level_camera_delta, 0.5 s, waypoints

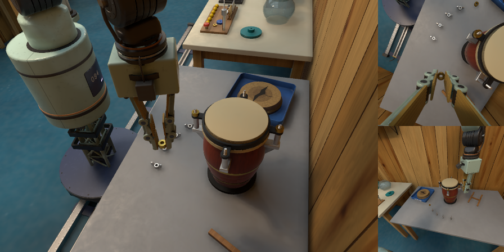R -99 493 441, 0 100 -1, 100 0 4, 19. Base. Camera 1470, -5 72 70, 100 7 0

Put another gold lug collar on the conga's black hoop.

R625474469501535500492 B500500500
